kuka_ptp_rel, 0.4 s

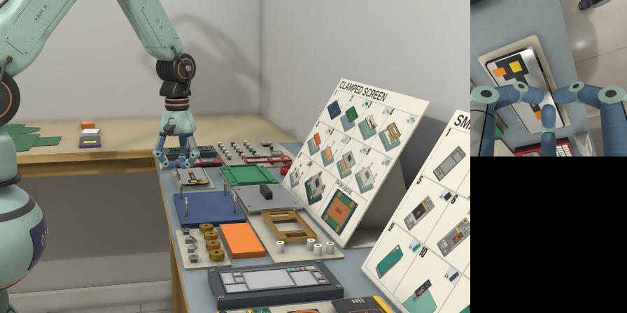R joints -29 26 114 -7 33 -97, 375 216 42, 0 0 -100, -65 76 0, 14, tips 0 -15 133, 13 7 132, -13 7 132. Torso joints 274. Base. Camera 250 -1191 410, 18 95 -24, 98 -19 -1

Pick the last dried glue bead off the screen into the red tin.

PTP_REL {A1 0.05, A2 2.63, A3 0.07, A4 -0.58, A5 -2.72, A6 0.63}
GRIP(13.8)
